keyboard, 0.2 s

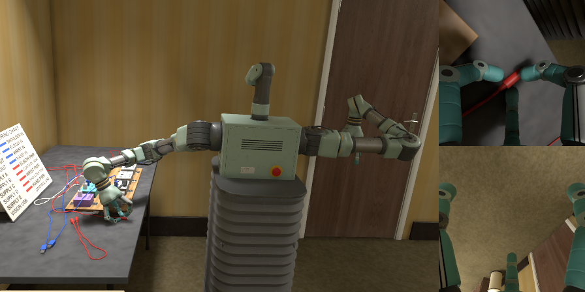R 622 446 1536, 0 100 0, -8 0 100, 142, tips 0 -82 147, 71 41 147, -71 41 147. L -347 712 1315, 51 86 -4, 86 -51 -6, 25, tips 0 20 132, 17 -10 132, -19 -10 133. Base. Camera 719, 2 27 96, 100 -7 0

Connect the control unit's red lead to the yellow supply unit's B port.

L> a10 f1 x1 middle 1 1 -1
